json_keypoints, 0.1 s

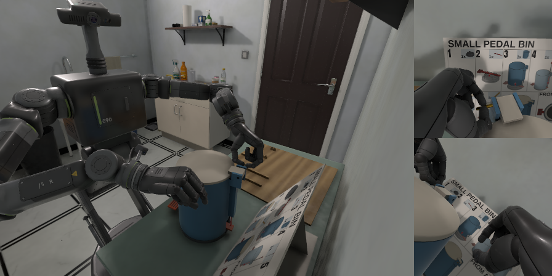R 590 -91 1042, 54 31 -78, 67 39 63, 5, tips 15 33 124, 15 61 126, 7 44 74, -10 40 66, -21 39 59. L 614 87 1050, 17 -56 -81, -95 -31 1, 0, tips 18 -36 107, 19 -52 109, 6 -43 68, -10 -41 61, -22 -40 55. Base. Camera 825 -353 1383, -56 70 -44, 78 63 1
{"right": {"points": [524.9, -128.9, 1135.7, 581.7, -96.2, 1034.4, 598.4, -86.5, 1050.0], "thumb": [15.0, 32.5, 124.0], "index": [15.5, 60.7, 125.8], "middle": [6.6, 43.9, 74.5], "ring": [-9.6, 40.5, 66.1], "little": [-21.3, 39.3, 59.4]}, "left": {"points": [593.0, 154.5, 1147.2, 604.4, 84.3, 1050.0, 623.4, 90.4, 1049.9], "thumb": [17.6, -35.8, 106.9], "index": [19.3, -52.2, 108.5], "middle": [6.4, -43.5, 68.4], "ring": [-9.8, -40.9, 61.0], "little": [-21.6, -40.4, 55.0]}, "base": [0.0, 0.0, 0.000]}

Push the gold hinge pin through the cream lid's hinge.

{"right": {"points": [525.2, -128.9, 1135.8, 581.8, -96.2, 1034.5, 598.4, -86.5, 1049.9], "thumb": [15.0, 31.5, 124.2], "index": [15.4, 60.6, 125.8], "ring": [-9.6, 40.6, 66.2], "little": [-21.1, 39.3, 60.0]}, "left": {"points": [593.0, 154.5, 1146.8, 603.8, 84.1, 1049.7, 624.1, 90.7, 1049.5], "thumb": [18.1, -32.3, 106.8], "index": [18.8, -55.8, 108.5], "middle": [6.4, -43.5, 68.3], "ring": [-9.9, -41.1, 61.4], "little": [-21.3, -40.4, 54.9]}, "base": [0.0, -0.1, 0.000]}
